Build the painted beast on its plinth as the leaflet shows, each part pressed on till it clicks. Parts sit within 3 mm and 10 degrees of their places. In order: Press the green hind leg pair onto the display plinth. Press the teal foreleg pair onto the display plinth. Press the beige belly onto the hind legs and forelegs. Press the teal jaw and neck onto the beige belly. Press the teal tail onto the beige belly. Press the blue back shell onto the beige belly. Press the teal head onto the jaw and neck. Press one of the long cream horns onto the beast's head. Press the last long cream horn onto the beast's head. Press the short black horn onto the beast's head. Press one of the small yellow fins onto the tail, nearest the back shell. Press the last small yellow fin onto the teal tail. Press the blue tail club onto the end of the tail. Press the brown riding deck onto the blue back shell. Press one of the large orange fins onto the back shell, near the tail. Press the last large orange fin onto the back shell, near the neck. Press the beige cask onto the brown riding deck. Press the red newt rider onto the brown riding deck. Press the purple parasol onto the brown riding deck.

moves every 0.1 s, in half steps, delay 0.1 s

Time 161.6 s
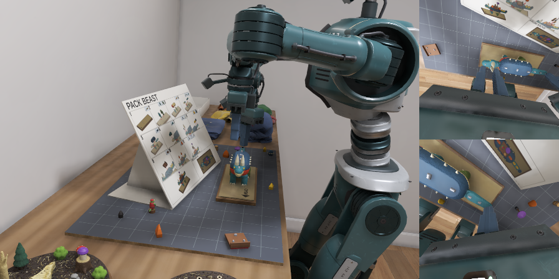C516 R531593551500600500436500577000e547519622 L518572494500600500518500598019e518503421

L429542415498518501500
L424546411500518500500
L424546411500518500500e536516452
L425544413498520501500
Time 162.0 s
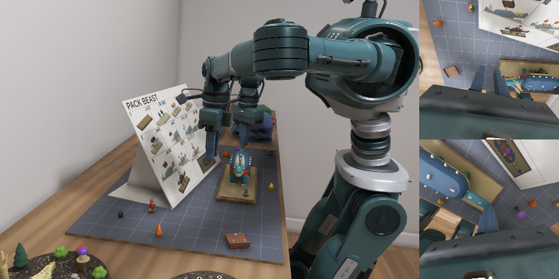C516 R531593551500600500436500577000e547519622 L502581476500600501530499595022e526509408

L424544415499520503500
L423544421501520502500
L419544427500520500500
L412542456498518501500
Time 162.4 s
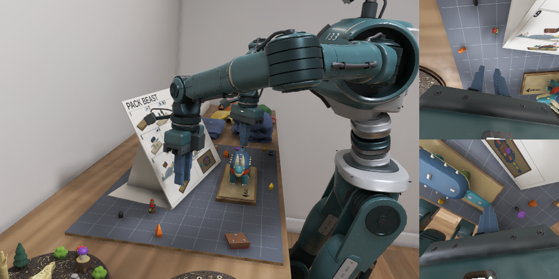C516 R531593551500600500436500577000e547519622 L485591457500600501544499590022e531512402

L404542485499518503500
L396542512501520502500
L397540527500518500500
L414534529499516503500
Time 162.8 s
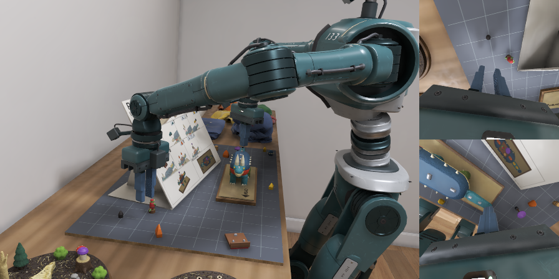C516 R531593551500600500437500577000e547519622 L464600454501600501556499583022e524518412

L434526525499512503500
L461522516501506502500
L482520509501504502500
L496514505
